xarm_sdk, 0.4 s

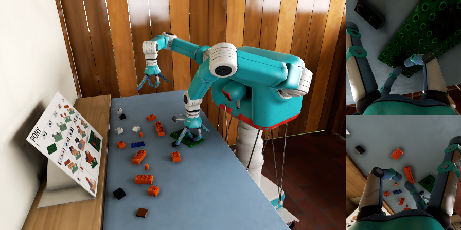R 401 -341 200, 1 -1 -100, -21 98 -1, 12, tips 0 -13 111, 96 0 109, 0 13 111, -96 0 109. L 348 -18 16, 1 0 -100, 15 -99 0, 11, tips 0 12 111, 96 0 109, 0 -13 111, -95 0 110. Base. Camera 886 891 651, -39 -81 -43, -89 45 -5
right.set_servo_cartesian([401.4, -341.2, 200.3, -179.6, 0.2, -168.0])
right.set_gripper_position(83)
right.move_thumb(0.0, -13.1, 111.2)
right.move_index(96.3, 0.0, 108.6)
right.move_middle(0.0, 12.6, 111.1)
right.move_ring(-96.2, 0.0, 108.5)
left.set_servo_cartesian([348.2, -17.8, 15.6, 179.9, -0.4, 8.6])
left.set_gripper_position(74)
left.move_thumb(0.0, 11.7, 110.7)
left.move_index(95.8, 0.0, 108.7)
left.move_middle(0.0, -12.7, 110.8)
left.move_ring(-94.8, 0.0, 109.8)
base.move(0.0, 0.0, 0.0)

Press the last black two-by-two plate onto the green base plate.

right.set_servo_cartesian([401.4, -341.2, 200.8, -179.6, 0.3, -168.0])
right.set_gripper_position(85)
right.move_thumb(0.0, -13.1, 111.3)
right.move_index(95.9, 0.0, 108.5)
right.move_middle(0.0, 13.0, 111.2)
right.move_ring(-96.3, 0.0, 107.9)
left.set_servo_cartesian([347.9, -16.9, 30.5, 180.0, -0.3, 8.6])
left.set_gripper_position(98)
left.move_thumb(0.0, 13.5, 111.9)
left.move_index(96.6, 0.0, 109.0)
left.move_middle(0.0, -13.6, 112.0)
left.move_ring(-96.9, 0.0, 107.8)
